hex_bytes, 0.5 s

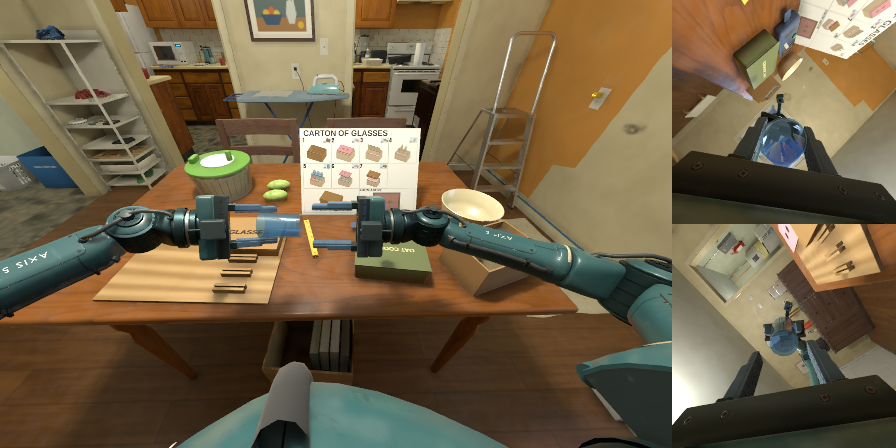R -33 278 327, -100 0 1, 0 90 -44, 62. L -128 283 336, 93 21 31, 1 -84 54, 50. Base. Head -9 40. Camera 1269, 0 64 77, 100 0 0

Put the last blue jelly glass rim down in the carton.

7FF7F78BA80780D8016EE7FB800804800800800A35800800800800800
